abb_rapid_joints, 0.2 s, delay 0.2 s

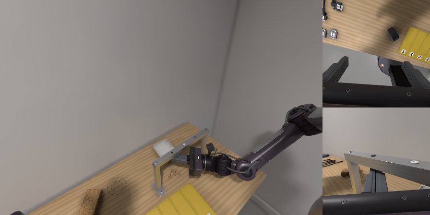R joints 23 53 -85 99 48 10 49, 499 -117 151, 84 55 5, 55 -84 0, 0. L joints -23 129 27 115 -71 31 138, 423 319 344, 0 0 -100, 0 -100 0, 110. Torso joints 811. Base. Camera 245 194 671, 59 -60 -55, -73 -68 -4
T_ROB_R: MoveAbsJ [23.0,52.9,-84.7,98.6,48.3,10.0,49.0], vmax, fine, tool0;
T_ROB_R: g_MoveTo 0.3;
T_ROB_L: MoveAbsJ [-23.2,129.4,27.1,115.3,-71.3,31.0,137.9], vmax, fine, tool0;
T_ROB_L: g_MoveTo 110.0;
Set_torso [810.8];
Set_base [0.0,0.0,0.0];

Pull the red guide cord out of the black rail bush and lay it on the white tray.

T_ROB_R: MoveAbsJ [23.3,52.6,-84.6,98.3,47.7,9.3,48.9], vmax, fine, tool0;
T_ROB_R: g_MoveTo 0.0;
T_ROB_L: MoveAbsJ [-23.3,129.4,27.1,115.2,-71.3,31.1,137.8], vmax, fine, tool0;
Set_base [0.0,0.1,0.0];
